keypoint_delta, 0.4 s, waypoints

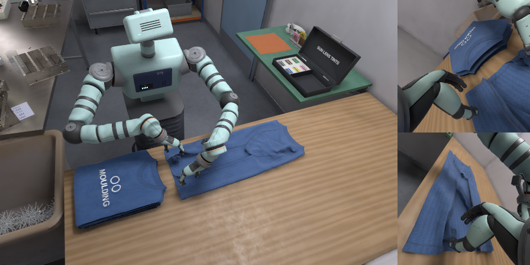R -86 913 677, -1 100 0, 99 1 -17, 47, tips 13 10 104, 18 69 105, 4 69 105. L -8 904 531, 0 100 0, 89 0 46, 47, tips 13 -10 104, 18 -69 105, 4 -69 105. Base. Camera 985, 2 75 66, 100 -3 0

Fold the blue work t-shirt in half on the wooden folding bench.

R500524503497500496507499506t500500500i500500500m500500500 L481533499507500500497501499t500500500i500500500m500500500 B500500500
